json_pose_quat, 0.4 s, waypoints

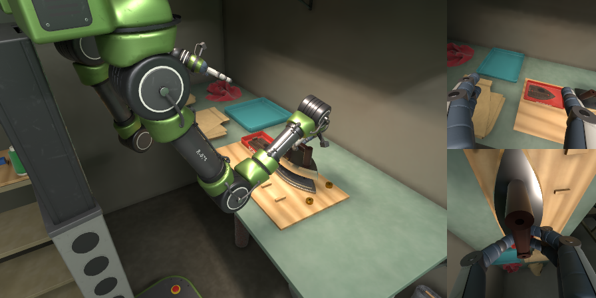R 639 -154 1070, 6 49 -87, -99 16 2, 20, tips 0 -18 144, 12 19 146, -12 19 146. L 550 223 1259, 82 0 -58, 0 -100 1, 126, tips 0 75 145, 12 -74 147, -12 -74 147. Base. Camera -109 -708 1646, 49 68 -55, 79 -61 -4
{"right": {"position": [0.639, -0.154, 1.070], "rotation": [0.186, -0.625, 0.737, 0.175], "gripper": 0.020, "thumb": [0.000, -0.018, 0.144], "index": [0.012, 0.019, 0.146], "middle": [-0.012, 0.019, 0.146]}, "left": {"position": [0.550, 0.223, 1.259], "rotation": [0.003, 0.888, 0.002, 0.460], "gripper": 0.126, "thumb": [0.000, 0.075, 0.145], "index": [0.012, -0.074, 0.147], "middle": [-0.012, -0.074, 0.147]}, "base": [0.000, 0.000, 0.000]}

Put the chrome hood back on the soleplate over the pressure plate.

{"right": {"position": [0.639, -0.154, 1.037], "rotation": [0.192, -0.624, 0.737, 0.177], "gripper": 0.005, "thumb": [0.000, 0.007, 0.132], "index": [0.012, -0.006, 0.135], "middle": [-0.012, -0.004, 0.136]}, "left": {"rotation": [0.003, 0.887, 0.003, 0.461]}}
